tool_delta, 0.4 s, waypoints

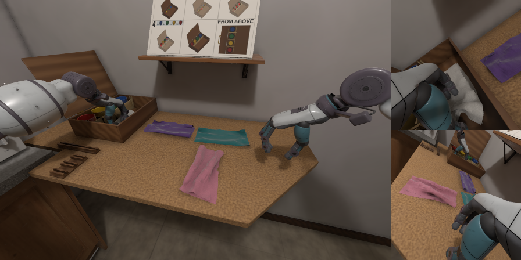R 269 319 393, 0 100 0, -80 0 60, 40, tips 21 28 153, 30 88 155, 6 88 154. L -389 382 692, -2 100 0, -23 0 -97, 65, tips 22 -16 153, 30 -101 155, 6 -102 154. Base. Head 10 32. Camera 1326, 0 52 85, 100 0 0

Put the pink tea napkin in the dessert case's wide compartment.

R500500500t500500500i500500500m500500500 L500499489500500500507t500505500i500496500m500497500 B500500500 E499500
